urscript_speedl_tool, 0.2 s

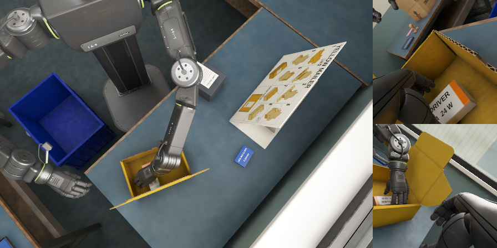R -350 883 34, 33 95 -2, 80 -29 -53, 40, tips 12 13 105, 18 66 105, 3 66 106, -10 66 102, -23 67 92. L -144 1021 64, 4 99 -10, 93 0 38, 81, tips 13 10 103, 18 -87 105, 4 -87 105, -11 -88 102, -23 -84 88. Base. Camera 1045, 1 96 26, 100 -1 0

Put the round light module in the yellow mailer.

speedl(in_tool([0.000, 0.000, 0.000, 0.00, 0.00, 0.00]), a=5) # right
rq_move(127) # right
set_thumb([0.000, 0.000, 0.000]) # right
set_index([0.000, 0.000, 0.000]) # right
set_middle([0.000, 0.000, 0.000]) # right
set_ring([0.000, 0.000, 0.000]) # right
set_little([0.000, 0.000, 0.000]) # right
speedl(in_tool([-0.014, -0.001, -0.149, 0.00, 0.00, 0.00]), a=5) # left
rq_move(0) # left
set_thumb([0.000, 0.000, 0.000]) # left
set_index([0.000, 0.000, 0.000]) # left
set_middle([0.000, 0.000, 0.000]) # left
set_ring([0.000, 0.000, 0.000]) # left
set_little([0.000, 0.000, 0.000]) # left
set_base([0.000, 0.000, 0.00])
